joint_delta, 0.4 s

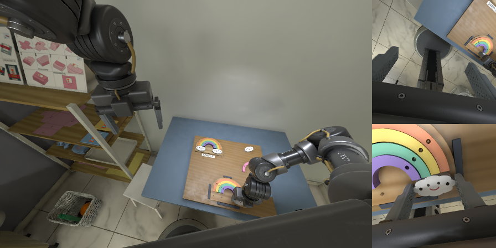R joints 61 51 -122 127 -51 -46 -4, 236 -315 865, 0 0 -100, -35 -94 0, 65. L joints 154 9 -124 121 -38 44 -156, 379 81 1349, 0 0 -100, 0 -100 0, 110. Torso joints 907. Base. Camera 130 -13 1603, 68 -11 -73, -16 -99 0

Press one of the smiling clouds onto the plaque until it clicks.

R495500501497505494494513 L499500500501500498501500 B500500500
